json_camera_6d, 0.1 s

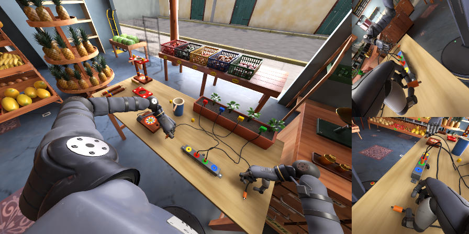R 342 329 551, -26 87 41, -80 -43 41, 16, tips 17 25 106, 17 69 108, 7 44 74, -10 40 66, -21 40 59. L -40 114 704, 16 70 70, -67 -44 59, 2, tips 18 -34 106, 19 -58 108, 7 -44 64, -10 -41 57, -21 -41 51. Base. Camera 1478, 0 -69 -73
{"right": {"position": [0.342, 0.329, 0.551], "rotation": [-0.537, 0.222, -0.814, -0.802, -0.434, 0.410], "gripper": 0.016, "thumb": [0.017, 0.025, 0.106], "index": [0.017, 0.069, 0.108], "middle": [0.007, 0.044, 0.074], "ring": [-0.010, 0.040, 0.066], "little": [-0.021, 0.040, 0.059]}, "left": {"position": [-0.040, 0.114, 0.704], "rotation": [-0.722, 0.566, -0.398, -0.673, -0.442, 0.592], "gripper": 0.002, "thumb": [0.018, -0.034, 0.106], "index": [0.019, -0.058, 0.108], "middle": [0.007, -0.044, 0.064], "ring": [-0.010, -0.041, 0.057], "little": [-0.021, -0.041, 0.051]}, "base": [0.000, 0.000, 0.000]}

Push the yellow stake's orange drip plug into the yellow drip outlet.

{"right": {"position": [0.341, 0.335, 0.555], "rotation": [-0.529, 0.207, -0.823, -0.806, -0.427, 0.410], "gripper": 0.016, "thumb": [0.018, 0.024, 0.106], "index": [0.017, 0.069, 0.108], "middle": [0.007, 0.044, 0.074], "ring": [-0.010, 0.040, 0.066], "little": [-0.021, 0.040, 0.059]}, "left": {"position": [-0.014, 0.114, 0.685], "rotation": [-0.726, 0.665, -0.178, -0.594, -0.475, 0.649], "gripper": 0.000, "thumb": [0.019, -0.044, 0.101], "index": [0.021, -0.048, 0.102], "middle": [0.007, -0.044, 0.063], "ring": [-0.010, -0.042, 0.056], "little": [-0.021, -0.042, 0.051]}, "base": [0.000, 0.000, 0.000]}
